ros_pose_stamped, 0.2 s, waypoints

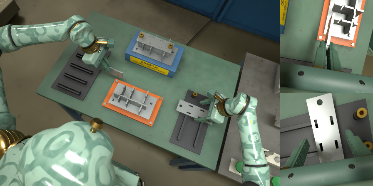R 523 -296 55, 0 42 -91, 100 -1 0, 76. L 510 137 149, 0 -43 -90, -100 1 0, 5. Base. Camera 176 -101 859, 37 10 -92, 38 -92 5
right_pose: {position: {x: 0.5227, y: -0.2956, z: 0.0546}, orientation: {x: -0.694, y: -0.687, z: -0.152, w: 0.154}}
right_gripper: {position: 0.0760}
left_pose: {position: {x: 0.5105, y: 0.1370, z: 0.1490}, orientation: {x: 0.687, y: -0.692, z: 0.156, w: 0.157}}
left_gripper: {position: 0.0047}
base: {forward: 0.0000, left: 0.0000, turn_left: 0.000}

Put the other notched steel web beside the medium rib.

right_pose: {position: {x: 0.5226, y: -0.2955, z: 0.0546}, orientation: {x: -0.694, y: -0.687, z: -0.152, w: 0.154}}
left_pose: {position: {x: 0.4972, y: 0.0868, z: 0.1505}, orientation: {x: 0.687, y: -0.692, z: 0.158, w: 0.158}}
left_gripper: {position: 0.0000}
